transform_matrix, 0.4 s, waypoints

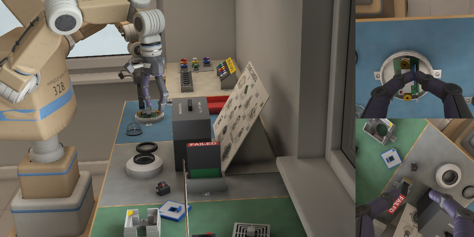R 456 -317 1051, -1 0 -100, -59 81 0, 47, tips 0 -32 146, 0 31 147. L 330 336 829, 0 0 -100, -5 100 0, 0, tips 0 6 144, 0 -6 146. Base. Camera 594 -1646 1526, -5 93 -36, 100 3 -6
right matrix: -0.807 -0.591 -0.007 0.456 -0.591 0.807 -0.002 -0.317 0.006 0.003 -1.000 1.051; gripper: 0.047; thumb: 0.000 -0.032 0.146; index: 0.000 0.031 0.147
left matrix: -0.999 -0.047 0.000 0.330 -0.047 0.999 -0.004 0.336 0.000 -0.004 -1.000 0.829; gripper: 0.000; thumb: 0.000 0.006 0.144; index: 0.000 -0.006 0.146
base: 0.000 0.000 0.000

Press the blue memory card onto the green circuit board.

right matrix: -0.807 -0.591 -0.006 0.455 -0.591 0.807 -0.003 -0.317 0.006 0.001 -1.000 1.052; index: 0.000 0.032 0.147
left matrix: -1.000 -0.030 -0.009 0.333 -0.030 0.999 -0.035 0.338 0.010 -0.035 -0.999 0.824; thumb: 0.000 -0.021 0.127; index: 0.000 0.033 0.116
